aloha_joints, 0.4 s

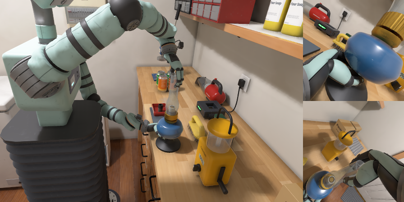R joints 128 30 -113 83 -110 119 -81, 480 -86 318, 0 0 -100, 23 -97 0, 30, tips 13 17 104, 20 59 105, 5 60 105. L joints 12 -1 -39 83 -53 -26 157, 481 -83 44, 50 -85 -17, -86 -50 0, 31, tips 13 -17 104, 18 -58 105, 4 -62 105. Torso joints 357. Base. Camera 283 -778 622, 13 87 -48, 99 -13 4
[0.208, -0.022, -0.687, 1.455, -0.927, -0.452, 2.732, 0.38, 0.013, -0.017, 0.104, 0.018, -0.058, 0.105, 0.004, -0.062, 0.105, 2.233, 0.526, -1.965, 1.441, -1.912, 2.076, -1.422, 0.37, 0.013, 0.017, 0.104, 0.020, 0.059, 0.105, 0.005, 0.060, 0.105, 0.357, 0.000, 0.000, 0.000]

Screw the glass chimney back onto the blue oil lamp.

[0.207, -0.021, -0.687, 1.458, -0.926, -0.452, 2.731, 0.19, 0.015, -0.031, 0.102, 0.018, -0.050, 0.103, 0.003, -0.058, 0.104, 2.169, 0.334, -2.143, 0.969, -1.741, 2.532, -1.256, 0.19, 0.015, 0.035, 0.100, 0.019, 0.052, 0.104, 0.005, 0.052, 0.103, 0.357, 0.000, 0.000, 0.000]
